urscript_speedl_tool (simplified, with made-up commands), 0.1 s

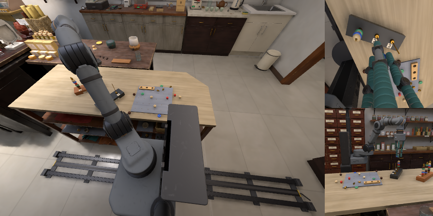R -417 472 554, 0 100 1, -41 -1 91, 28. Camera 661, 0 81 59, 100 0 0

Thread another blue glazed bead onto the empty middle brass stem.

speedl(in_tool([0.004, 0.005, 0.095, 0.00, 0.00, 0.00]), a=5)
rq_move(213)
